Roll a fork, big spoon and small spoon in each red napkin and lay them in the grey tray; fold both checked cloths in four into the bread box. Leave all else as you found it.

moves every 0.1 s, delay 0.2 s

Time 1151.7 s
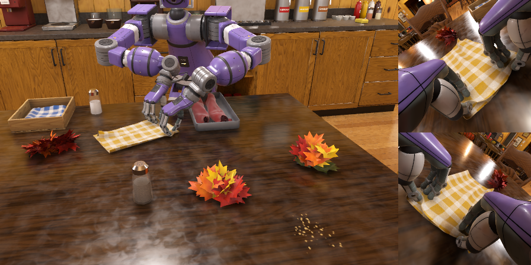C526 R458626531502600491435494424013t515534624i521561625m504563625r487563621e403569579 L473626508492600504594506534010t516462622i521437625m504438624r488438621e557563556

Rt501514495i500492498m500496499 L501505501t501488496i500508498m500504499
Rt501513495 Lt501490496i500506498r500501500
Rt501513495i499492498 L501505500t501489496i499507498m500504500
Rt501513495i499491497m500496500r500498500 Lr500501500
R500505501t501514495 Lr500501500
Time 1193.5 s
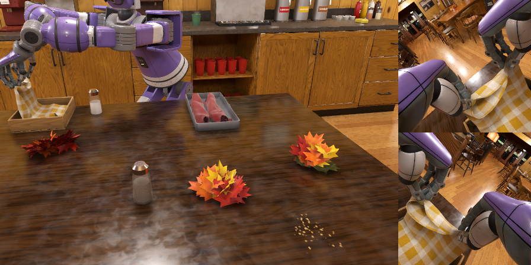C526 R326587552495599491410491456000t515542623i521556625m504558624r487553622e312535632 L332587524492599507599509493000t517457623i520442625m504443625r488448621e429548540

R502512500 L502513501500500499500
R506512501500500499500 L506512500500499499500e507501498
R509511502500500499500 L508511501
R510512502500500499500 L510511502500500499500
R511512502 L512512502
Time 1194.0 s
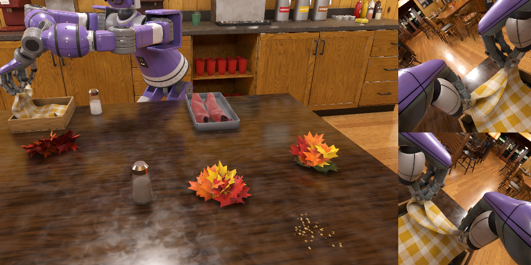C526 R327593552496600491410493456000t515542623i521556625m504558624r487553622e311538631 L332593524493600507600507494000t517457623i520443625m504443625r488448621e429550540

R510510502500500499500 L511509502501500499500
R510508502 L509508502
R507506501 L506506502
R504503500 L504504500500500499500
R502502500501500499500
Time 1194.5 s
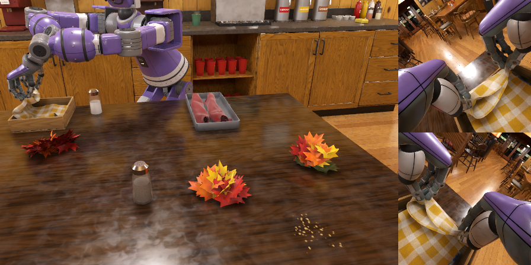C526 R333599553498600491410494456000t515542623i521556625m504558624r487553622e312541629 L338599526495600507600506494000t517457623i520443625m504443625r488448621e435552538

hold
L500500501
hold
hold
hold
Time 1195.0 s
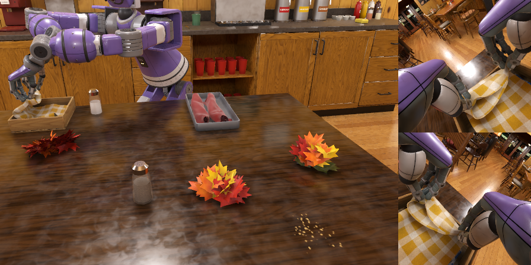C526 R333599553499600492410495456000t515542623i521556625m504558624r487553622e312542629 L338599526496600507600505494000t517457623i520443625m504443625r488448621e435553538

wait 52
R501501500 L501501500
R503502501 L503502500
R505504501500500499500 L506504501500500499500
R507506501 L508506501500500498500
R510508502500500498500 L509508501500500498500
R512509502500500497500 L511509502501500498500
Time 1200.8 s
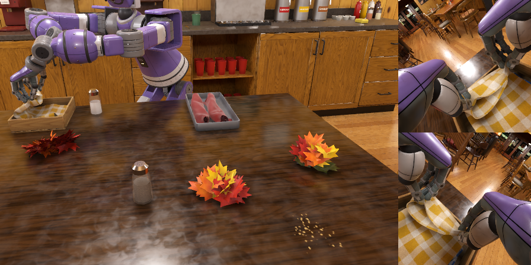C526 R335600553499600492410496456000t514542623i521556625m504558624r487553622e312542628 L340600526497600507600504494000t517457623i520443625m504443625r488448621e437553537

R511509502 L511509502501500498500
R511509502501500498500 L511509502500500497500
R510509502501500497500 L511509502500500497500
R510508502 L510508502501500498500
R509507502500500498500 L510508501501500498500
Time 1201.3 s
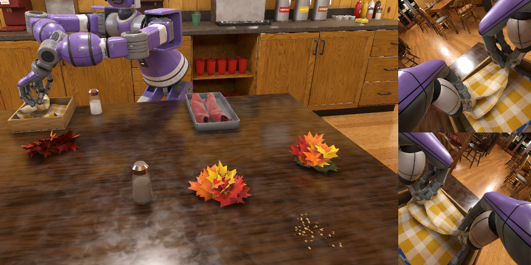C526 R341605554503600492410500456000t514542623i521556625m504558624r487553622e313545626 L346605527501600508600500494000t517457623i520443625m504443625r488448621e441554536

R509507502501500498500e502499497 L509507501501501497500
R509507502501500497500e502499497 L508506502
R507505501e501502498 L506505501500500498500
R505504501 L505504501
R503502500500499499500 L503502500
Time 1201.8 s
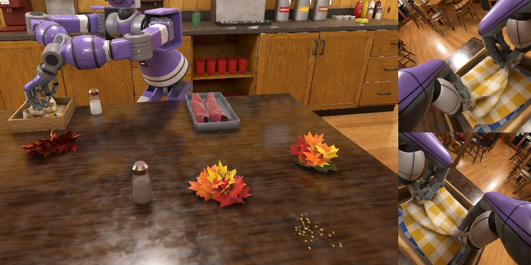C526 R346609555508599493410504457000t514542623i521556625m504558624r487553622e314546625 L351609528505599509600496493000t517457623i520443625m504443625r488448621e444555536

hold
hold
R500500500
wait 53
R501501500 L501501500
R502502500500500499500 L502502501500500499500
R503504501500500498500 L503503501500500498500
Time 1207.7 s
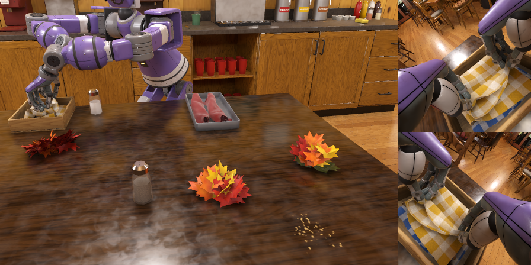C526 R347610555509599493410505456000t514542623i521556625m504558624r487553622e314547624 L352610528506599509600495494000t517457623i520443625m504443625r488448621e445556536

R504504501501501497500 L504504501501500497500
R505505501501501497500 L505506501501500497500e498497499
R506507500501500496500 L506507500501500496500
R505507501 L506506500501500496500
R504505501500500497500 L505505501500500497500
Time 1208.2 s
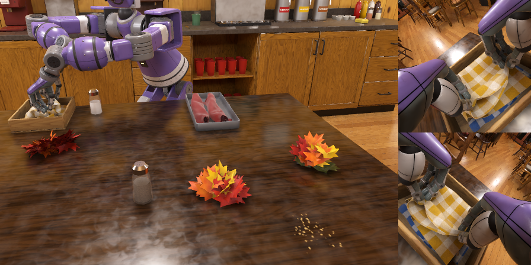C526 R349612556512599494410508457000t514542623i521556625m504558624r487553622e314549624 L354612528509599510599491494000t517457623i520443625m504443625r488448621e445555536

R504504501 L504504501500500498500
R502502500500500498500 L502502500
hold
hold
R501500500
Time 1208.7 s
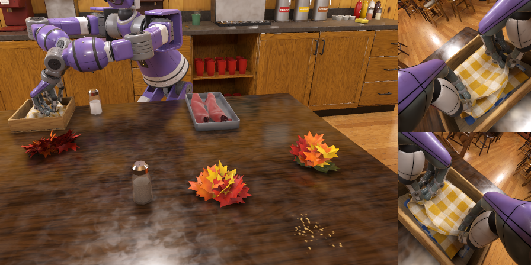C526 R351614556517598494411513456000t514542623i521556625m504558624r487553622e314551624 L356614528514598510599487494000t517457623i520443625m504443625r488448621e445555536

hold
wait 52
Rt502512495i500491497m501498499r500502500 Lt500489495i500509496m500503498r500498500
Rt501500499i500499499m500502500r500507500 Lt499501500i500501499m500498500r500493501
Rt501490501i500506500m500505501r500511500 Lt498511501i501495500m500494500r500492500
Rt501488502i500508501m500505501 Lt498513502i501493501m500494501r500491500
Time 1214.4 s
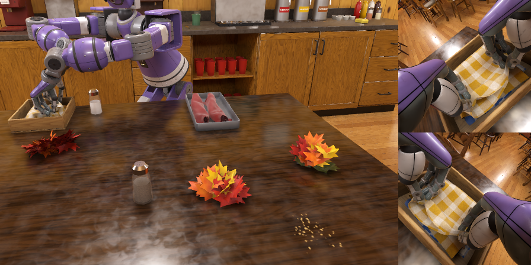C526 R351614556517598494411513456000t514542623i521556625m504558624r487553622e314551624 L356614528514598510599487494000t517457623i520443625m504443625r488447621e445555536

Rt501488502i500508501m500504501 Lt499512502r500494500
Rt500495501i500503500r500502500 Lt500505501i500497500
Rt500499500
hold
hold
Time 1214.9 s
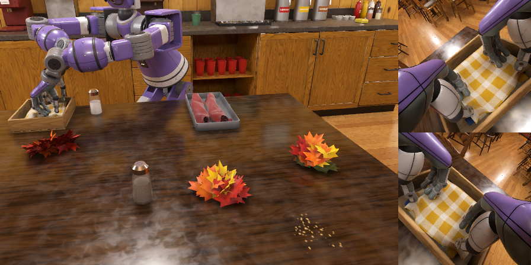C526 R351614556517598494411513456020t515529625i521564626m504564625r487564622e314551624 L356614528514598510599487494019t515470624i521436626m504436626r488436622e445555536

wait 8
L501500500
R501498500 L501499500
R502496500 L502496500
R503495500 L503494501
R503493501500500501500 L503492501
R503490501e503491497 L503491501500500501500
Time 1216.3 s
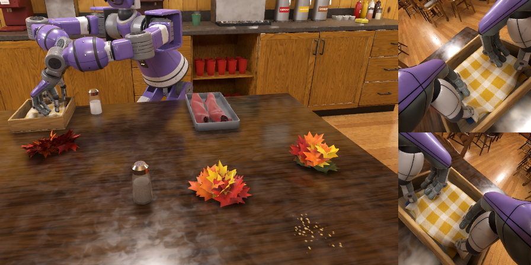C526 R352613556517598494411513456019t515529624i521564625m504564625r487564622e314551624 L357613528514599510599487494019t515470625i521436625m504436626r488436622e445555535

R503488501500500503500 L503488500500500502500
R502485501499500504500t500498500i500503500m500503500r500503500 L503485500499500504500t500502500i500498500m500497500r500497500
R501482501499500505500 L501482501499500505500
R500479501499500506500t500498500 L500479501499500506500t500502500
R500477500499500507500t500496500i500504500m500504500r500504500 L499476501499500507500t500505500i500496500m500496500r500496500
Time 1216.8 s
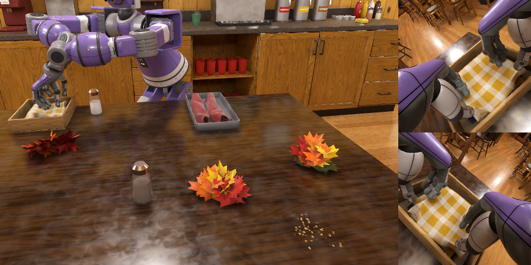C526 R353607556513599493410509456022t515529624i521565625m504565625r487566622e315547623 L358607529510599509599491494021t515471624i521435625m504435626r488435622e449553535

R499476499499500507500t500496500 L499475500499500507500
R499476499499500506500e505483497 L499477500499500506500r500497500
R499480500500500505500e504484499 L498480500499500505500
R499485500500500504500e502489500 L499485500500500503500
R499491500e502493500 L499491500500500502500
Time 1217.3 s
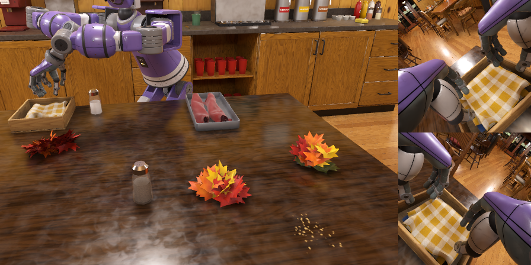C526 R352596556502600492410498456030t515524624i521569625m504570625r487570622e318540621 L357596529499600507600501494030t515476624i521431625m504430626r488430622e454550535

R499496500500500501500e501497500 Le500496500
L500499500
hold
hold
hold
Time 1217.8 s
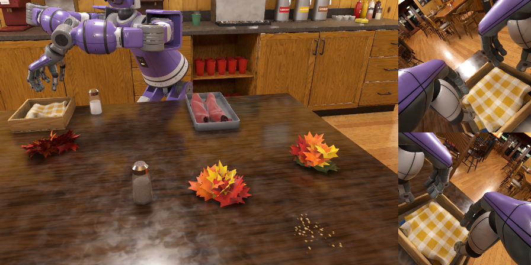C526 R352591556498600492410495456031t515524624i521570625m504570625r487570622e319536621 L357591529495600507600505494031t515476624i521431625m504430626r488430622e456547535

hold
R500497501t500495500i500505500m500505500r500505500 L501497500500499500500t500505500i500495500m500495500r500495500
R499494502500499500500t500489500i500511500m500511500r500511500 L503494499500497500500t500511500i500489500m500489500r500489500
R498490505500498500500t500489500i500511500m500511500r500511500 L505490499500494500500t500511500i500489500m500489500r500489500
R497486507500497500500 L507486499499492500500
R497482509501496500500 L509482500499490500500i500497500
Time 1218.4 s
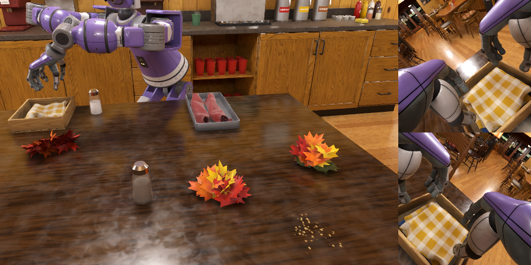C526 R351590557498600492411495455045t515517624i521577625m504577626r487578622e318536621 L358590528495600507600505497045t515483625i521423625m504423626r487422622e456547535

R496479510501496501500 L510479500499489500500
R496479510501495501500 L512479500499488500500
R494480511500495501500 L513480501499487500500
R493483512500494501500e492490519 L516483503499486500500
R491485513500493501500t500498500i500502500m500502500r500502500 L519485505499486501500t500502500i500498500m500498500r500498500
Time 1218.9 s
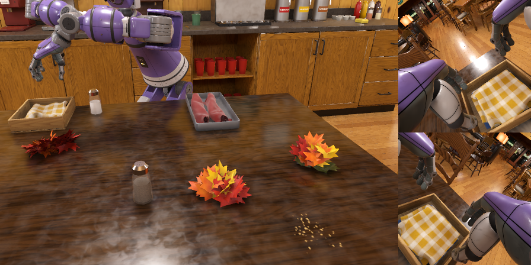C526 R349580562498600492414494449055t515512624i521581625m504582626r487582622e315531627 L363580528494600504598505516055t515488624i521419625m504418626r487418622e463541535

R489486514500493501500t500492500i500508500m500508500r500508500 L521486507498486501500t500508500i500492500m500492500r500492500e522487506
R489487514500493502500t500487500i500513500m500513500r500513500 L522487508498486500500t500513500i500487500m500487500r500487500e522486507
R488487514500492502500t500483500i500515501m500516500r501514500 L523487508498485500500t500517500i500484500m500484500r500484500
R488487514500492502500t500483498i500516499m500517499r500517500 L524487507499485501500t500517498i500484499m500483499r500484500
R489487514500492502500 L523487508499485501500r500491500
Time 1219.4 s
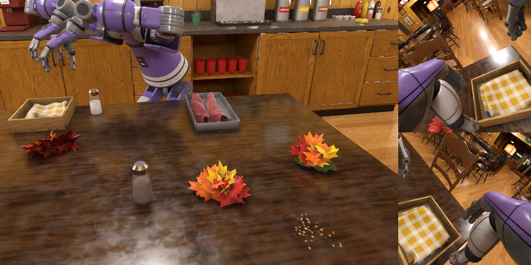C526 R344572569496600492422492438074t515502625i521592625m504592626r487592622e310528639 L373572531492600499591508541075t515498625i521408625m504408626r487408622e473534538

R489488514500492502500i500506499m500506500 L523487508498485500500i500495499r500494499
R488488514500492502500 L523488508498485500500m500498500
R488488514499492502500 L523488508499486500500e512500504
R488487515499492502500 L523487508499486500500r500499500e509501503
R489487514500493502500 L522488507498486500500e507501502
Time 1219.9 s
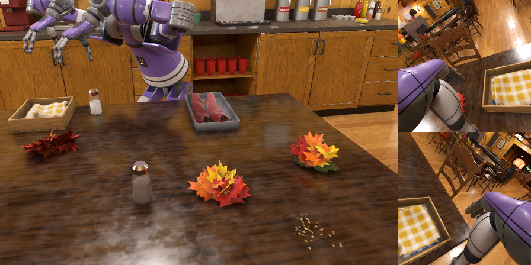C526 R338565577494599490432489427096t515488623i521605625m504606625r487606622e306529653 L386565535491599494576511565096t515512623i521395624m504394625r487394621e483531541

R489489513500493501500 L521488507498487500500e505500502
R491491511500494501500 L518491507499489500500e504499502
R493493508500496501500 L512494505499492500500e501499501
R496495504500497501500 L507496503500495500500e499500500
R498498502 L503498501e498502499
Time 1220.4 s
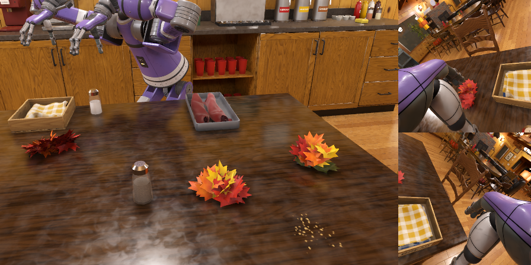C526 R333560583492599489442486419096t515488623i521604625m504606626r487606622e304530666 L397559538492599489559514580096t515512623i521395624m504394625r487393621e487531543

L501499500500499499500e499500499
hold
L500500500
hold
hold
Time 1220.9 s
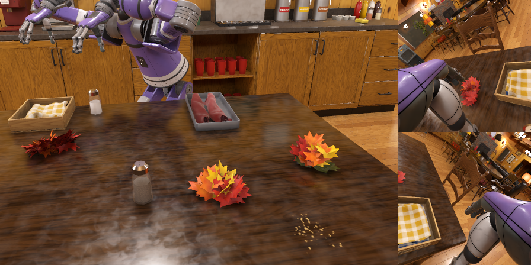C526 R332559584492599489444486418096t515488623i521604625m504606626r487606622e304531669 L398559539492599488556514582096t515512623i521395624m504394625r487393621e487531543

hold
hold
hold
hold
hold
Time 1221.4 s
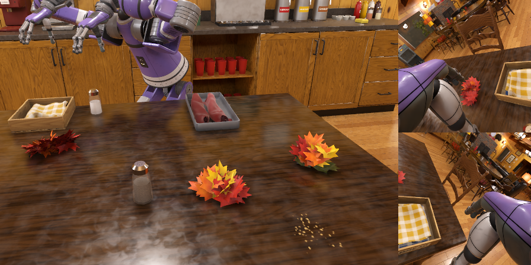C526 R332559584492599489444486418096t515488623i521604625m504606626r487606622e304531669 L398559539493599488556514582096t515512623i521395624m504394625r487393621e486531543

hold
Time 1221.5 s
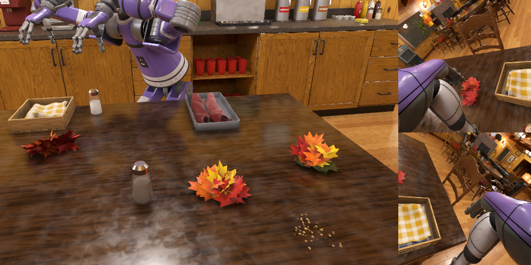C526 R332559584492599489444486418096t515488623i521604625m504606626r487606622e304531669 L398559539493599488556514582096t515512623i521395624m504394625r487393621e486531543

hold
hold
hold
hold
hold
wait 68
done
